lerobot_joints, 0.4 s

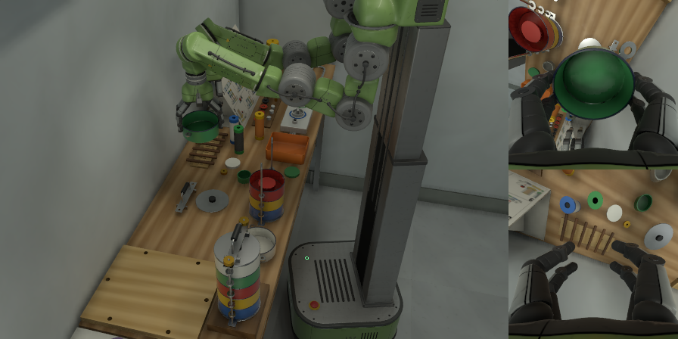R joints 0 -10 73 54 112 157 15, 518 -196 247, -1 0 -100, -12 99 0, 53, tips 18 -34 147, 18 35 147, -18 35 146, -18 -34 147. L joints -15 5 91 17 120 148 -40, 551 77 327, -1 0 -100, 100 9 -1, 106, tips 19 62 147, 18 -60 147, -18 -59 147, -18 61 147. Torso joints 836. Base. Camera 435 1409 1224, -3 -77 -63, -100 4 -1
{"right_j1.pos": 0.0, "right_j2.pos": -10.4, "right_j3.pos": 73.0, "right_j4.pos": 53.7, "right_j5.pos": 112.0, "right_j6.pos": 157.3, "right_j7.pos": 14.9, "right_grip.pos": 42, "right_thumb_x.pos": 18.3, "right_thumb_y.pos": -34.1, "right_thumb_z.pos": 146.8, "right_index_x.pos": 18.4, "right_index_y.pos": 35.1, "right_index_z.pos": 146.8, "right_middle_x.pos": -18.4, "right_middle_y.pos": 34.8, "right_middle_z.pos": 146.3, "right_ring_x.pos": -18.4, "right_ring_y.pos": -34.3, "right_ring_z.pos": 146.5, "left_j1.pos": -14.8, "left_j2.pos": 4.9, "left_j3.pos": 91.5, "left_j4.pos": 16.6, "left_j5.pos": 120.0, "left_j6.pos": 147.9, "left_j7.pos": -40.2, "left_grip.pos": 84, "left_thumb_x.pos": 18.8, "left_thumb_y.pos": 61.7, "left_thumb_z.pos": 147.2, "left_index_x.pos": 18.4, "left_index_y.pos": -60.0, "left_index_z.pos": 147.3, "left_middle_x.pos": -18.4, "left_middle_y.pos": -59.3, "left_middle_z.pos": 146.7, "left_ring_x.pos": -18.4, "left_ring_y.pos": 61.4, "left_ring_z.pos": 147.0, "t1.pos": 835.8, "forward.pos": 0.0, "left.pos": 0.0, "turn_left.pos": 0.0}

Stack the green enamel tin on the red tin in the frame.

{"right_j1.pos": 0.0, "right_j2.pos": -9.6, "right_j3.pos": 72.3, "right_j4.pos": 53.5, "right_j5.pos": 112.3, "right_j6.pos": 157.0, "right_j7.pos": 15.1, "right_grip.pos": 42, "right_thumb_x.pos": 18.2, "right_thumb_y.pos": -34.3, "right_thumb_z.pos": 146.8, "right_index_x.pos": 18.4, "right_index_y.pos": 34.8, "right_index_z.pos": 146.8, "right_middle_x.pos": -18.4, "right_middle_y.pos": 35.5, "right_middle_z.pos": 146.3, "right_ring_x.pos": -18.4, "right_ring_y.pos": -35.1, "right_ring_z.pos": 146.5, "left_j1.pos": -14.8, "left_j2.pos": 5.7, "left_j3.pos": 90.6, "left_j4.pos": 16.5, "left_j5.pos": 120.2, "left_j6.pos": 147.7, "left_j7.pos": -40.0, "left_grip.pos": 72, "left_thumb_x.pos": 18.5, "left_thumb_y.pos": 52.7, "left_thumb_z.pos": 148.5, "left_index_x.pos": 18.4, "left_index_y.pos": -46.5, "left_index_z.pos": 148.9, "left_middle_x.pos": -18.4, "left_middle_y.pos": -44.8, "left_middle_z.pos": 147.8, "left_ring_x.pos": -18.4, "left_ring_y.pos": 46.0, "left_ring_z.pos": 148.7, "t1.pos": 835.9, "forward.pos": -90.3, "left.pos": -31.0, "turn_left.pos": 7.5}
